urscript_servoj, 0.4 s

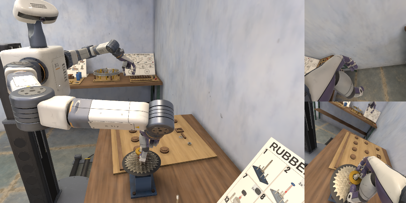R joints 84 60 -87 55 126 -98 -86, 525 -450 138, -20 2 -98, 6 100 1, 27, tips 16 18 106, 17 76 108, 6 44 74, -10 40 66, -22 39 59. L joints 95 79 -81 129 63 -92 77, 467 361 237, 1 -1 -100, -86 -50 -1, 55, tips 15 -12 124, 24 -82 125, 7 -82 125, -10 -40 66, -21 -39 59. Torso joints 681. Base. Camera 513 -963 526, 9 93 -36, 100 -9 0
servoj([1.4675, 1.0514, -1.5143, 0.9633, 2.2007, -1.7032, -1.5083]) # right
rq_move(184) # right
set_thumb([0.016, 0.018, 0.106]) # right
set_index([0.017, 0.076, 0.108]) # right
set_middle([0.006, 0.044, 0.074]) # right
set_ring([-0.010, 0.040, 0.066]) # right
set_little([-0.022, 0.039, 0.059]) # right
servoj([1.6621, 1.3808, -1.4204, 2.2541, 1.0959, -1.6066, 1.3496]) # left
rq_move(109) # left
set_thumb([0.015, -0.012, 0.124]) # left
set_index([0.024, -0.082, 0.125]) # left
set_middle([0.007, -0.082, 0.125]) # left
set_ring([-0.010, -0.040, 0.066]) # left
set_little([-0.021, -0.039, 0.059]) # left
set_torso([0.681])
set_base([0.000, 0.000, 0.0000])

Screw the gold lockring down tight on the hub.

servoj([1.5241, 0.9301, -1.6069, 0.8322, 2.1601, -1.8844, -1.7895]) # right
rq_move(185) # right
set_thumb([0.015, 0.017, 0.106]) # right
set_little([-0.021, 0.039, 0.059]) # right
servoj([1.6662, 1.3791, -1.4174, 2.2531, 1.1010, -1.6111, 1.3483]) # left
rq_move(107) # left
set_little([-0.021, -0.040, 0.059]) # left
set_torso([0.679])
set_base([0.000, 0.000, -0.0003])
